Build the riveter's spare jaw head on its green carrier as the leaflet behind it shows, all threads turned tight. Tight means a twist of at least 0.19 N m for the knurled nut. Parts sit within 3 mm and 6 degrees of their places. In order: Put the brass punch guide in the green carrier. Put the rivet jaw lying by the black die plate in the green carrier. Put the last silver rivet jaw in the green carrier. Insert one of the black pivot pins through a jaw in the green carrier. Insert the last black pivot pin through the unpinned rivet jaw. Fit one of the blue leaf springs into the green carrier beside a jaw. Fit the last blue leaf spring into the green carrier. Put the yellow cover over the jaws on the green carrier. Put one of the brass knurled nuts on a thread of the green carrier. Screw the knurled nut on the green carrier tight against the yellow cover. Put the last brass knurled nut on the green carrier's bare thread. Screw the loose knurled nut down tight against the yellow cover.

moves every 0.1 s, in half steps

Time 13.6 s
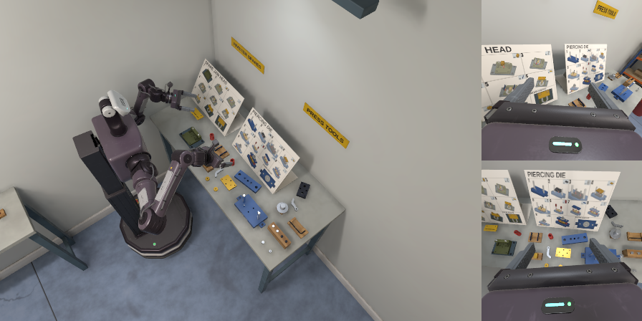C558 R485848469547573550573500431110e417821373 L442863567596529499503487401110e343907577

R496498500 L497498501
B500498500
B501494499
R499500497 B503488498
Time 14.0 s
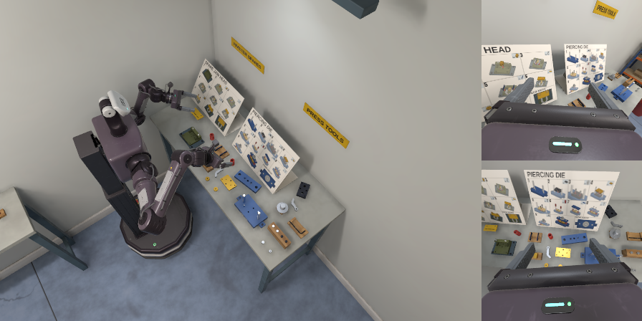C558 R485848468547573549573500431110e417821372 L443863566596529499503487401110e344907576

B505482496
R503502495 B506476495
B507470495
B508465494
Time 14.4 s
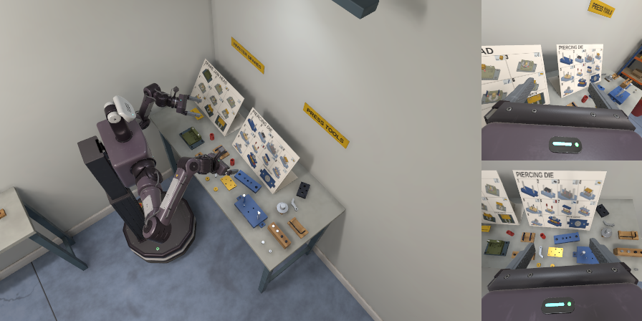C558 R494848457547573549572500430110e423821364 L452863556596529497501487401110e353907569

B509460493
B510456492
B511451491
B512448490
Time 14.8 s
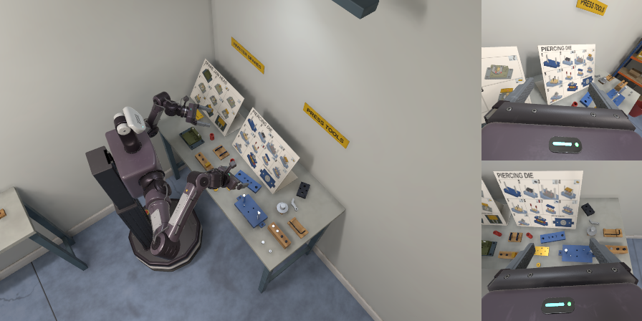C558 R507848438549573548570500428110e434821347 L468863538595529495499487401110e368907554

B512444490
B513442490
B514439489
B514437488
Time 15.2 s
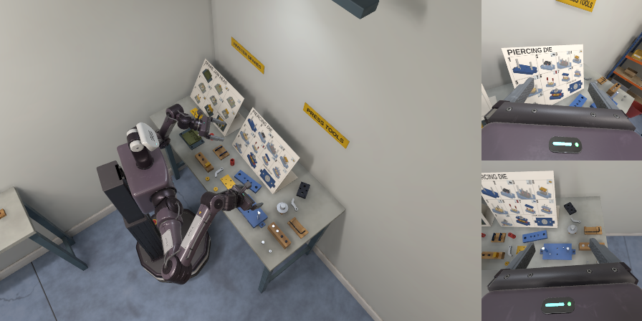C558 R523848413550573546567500426110e447821325 L488863514595529492495487401110e388907534

L498500499 B514436489
B514436489
B514436488
B515436488
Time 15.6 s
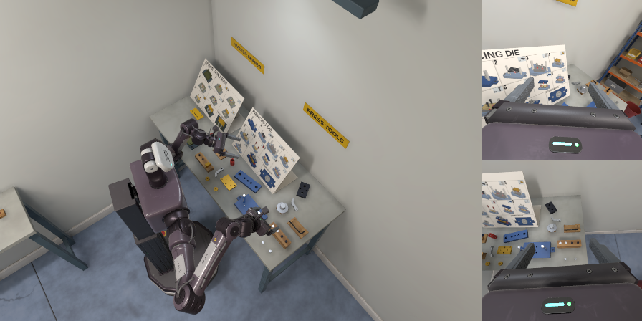C558 R538848388552573544565500424110e460821300 L506863491595529489492487401110e409907510

B515437489
B514439489
B513441489
B513443490
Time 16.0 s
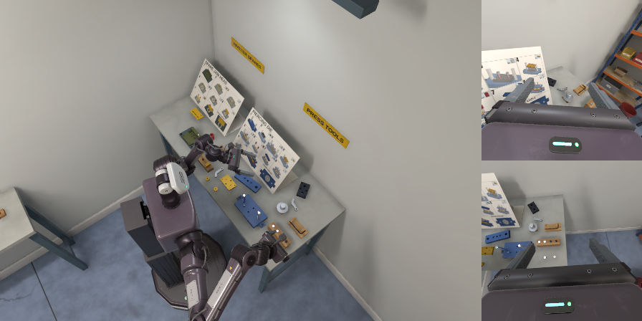C558 R556848358553573543562501422110e473821276 L527863461594529485489487401110e429907488

B512446490
B511450491
B510454492
B509459493
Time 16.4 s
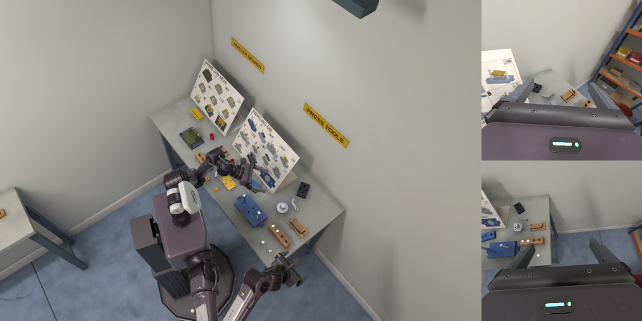C558 R567848335554573541560501420110e483821255 L541863440594529483486488402110e444907468

B508464493
B507469494
B506474495
B505480496
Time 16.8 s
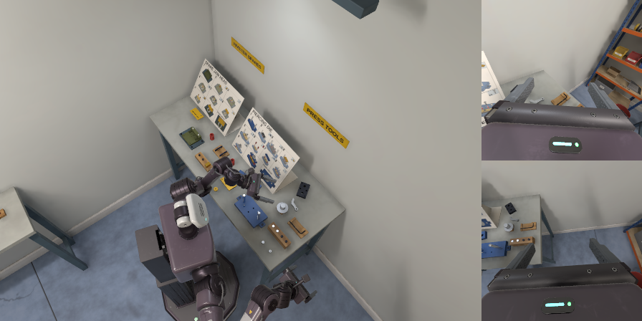C558 R573848322555573540558501419110e488821242 L550863427594529481484488402110e453907456

B504486498
B502492499
hold
hold
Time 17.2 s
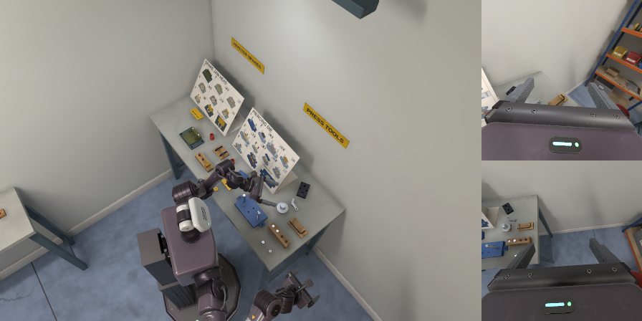C558 R575848319555573540558501419110e490821238 L551863424594529481484487402110e456907452

hold
hold
hold
hold
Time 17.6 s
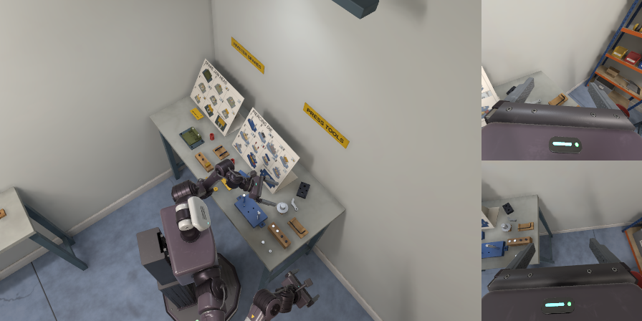C558 R575848319555573540558500419110e490821238 L551863424594529481484487402110e456907453

hold
hold
hold
hold
L499500498502502501500
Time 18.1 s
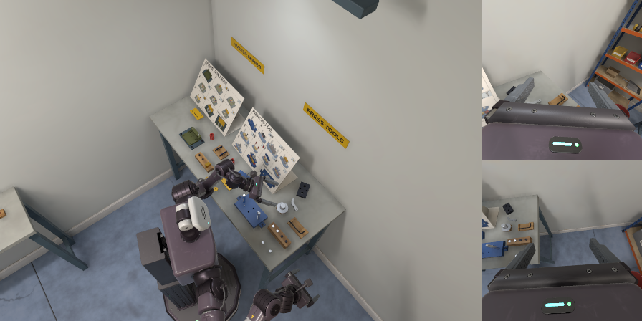C558 R575848319555573540558500419110e490821238 L551863424594529481484487402110e456907452

L500500494504504501500e501492513
L498502491506506502500e501488521
L497504489508506502500e502484525
L497506487512508503500e502478532
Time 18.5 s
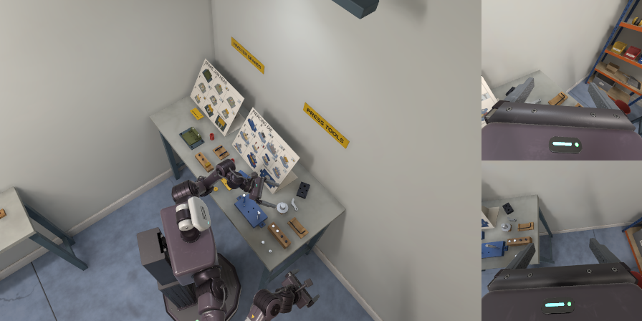C558 R575848319555573540558500419110e490821238 L552864422592532479480491402110e457905456

L498510485513510506500e500472539
L496514484515512506500e499466543
L495520488516512509500e495460548
L493526494518512511500e494452552
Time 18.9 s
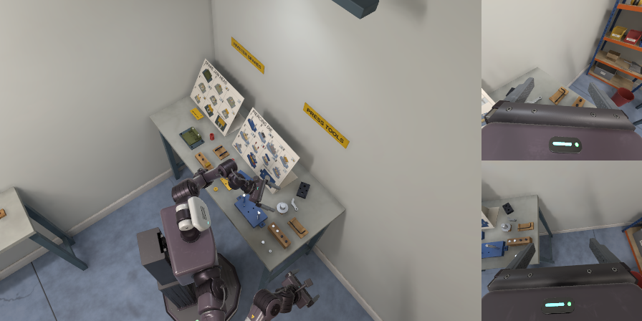C558 R575848319555573540558500419110e490821238 L551867419589539475473501404110e456898466

L492532500519510513500e490446553
L488540507521508516500e488440553
L485544517522506518500e483434556
L482550530521504520500e476430550
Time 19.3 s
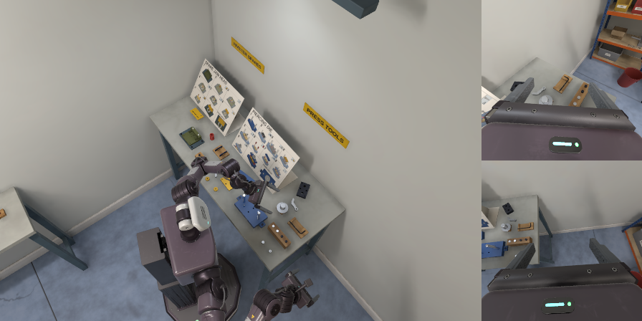C558 R575848319555573540558500419110e490821238 L550876420582553477466513407110e453884478

L478554544521502522500e469426546
L472554559520498524500e464422542
L466554574520494524500e458420534
L459552584518488526500e451416530
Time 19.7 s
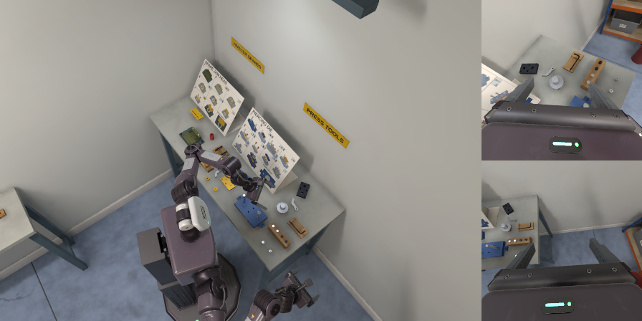C558 R575848319555573540558500419110e490821238 L544888433571569488464521409110e445867487

L451548597514484526500e443416520
L444542607512480526500e439420511
L435538611512476524500e435426503
L426532615508472523500e431432496
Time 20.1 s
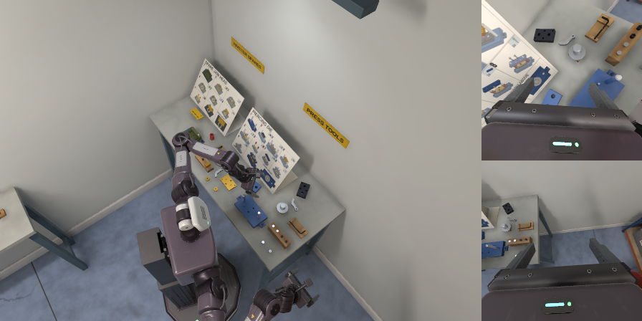C558 R575848320555573540558500419110e490821238 L534897453559581503472524407110e431849490

L416524614504468522500e427432487
L406520611501466519500e425444478
L402514604500464516500
L399510593496462514500e427460464
